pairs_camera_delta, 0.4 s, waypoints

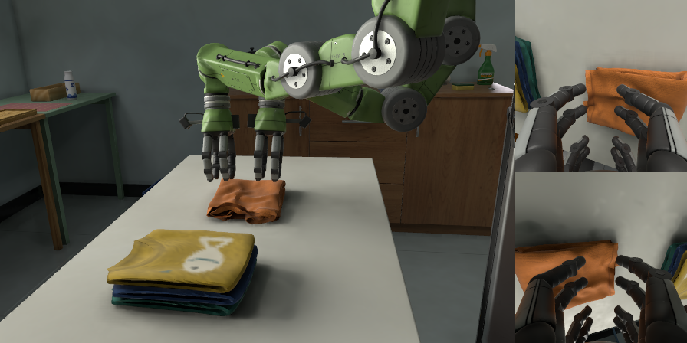R 24 5 1012, -5 100 7, -13 6 -99, 43, tips 18 -30 147, 18 30 147, -18 30 147, -18 -29 147. L -85 6 1026, 5 100 6, 13 -6 99, 44, tips 19 30 147, 18 -30 147, -18 -30 146, -18 29 147. Base. Camera 413, -3 -95 -31

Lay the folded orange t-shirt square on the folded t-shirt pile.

R: position x=+19 y=-24 z=+133 rotation rx=+0.2 ry=+0.0 rz=-0.2 grip=+1 thumb thumb_x=+0 thumb_y=-1 thumb_z=+0 index index_x=+0 index_y=+0 index_z=+0 middle middle_x=+0 middle_y=+0 middle_z=+0 ring ring_x=+0 ring_y=+0 ring_z=+0 | L: position x=+18 y=-24 z=+133 rotation rx=+0.4 ry=+0.0 rz=+0.1 grip=+1 thumb thumb_x=+0 thumb_y=+0 thumb_z=+0 index index_x=+0 index_y=+1 index_z=+0 middle middle_x=+0 middle_y=+0 middle_z=+0 ring ring_x=+0 ring_y=+0 ring_z=+0 | base forward=+0 left=+0 turn_left=+0.0
